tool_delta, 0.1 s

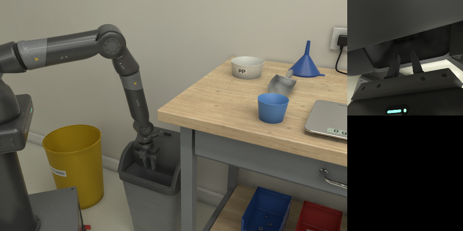R -127 880 1272, 7 99 13, 88 0 -47, 30. Camera 1325, -1 44 90, 100 2 0

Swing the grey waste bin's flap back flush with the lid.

R503500477499499500509
